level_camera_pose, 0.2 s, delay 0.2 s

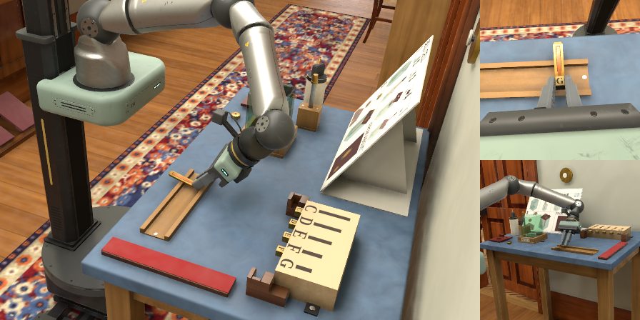R -37 670 943, -63 74 22, 32 -1 95, 15. Camera 1493, 4 54 84, 100 -7 0
R491668486437574522532499595015

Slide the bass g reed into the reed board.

R491659483435575512516498599000
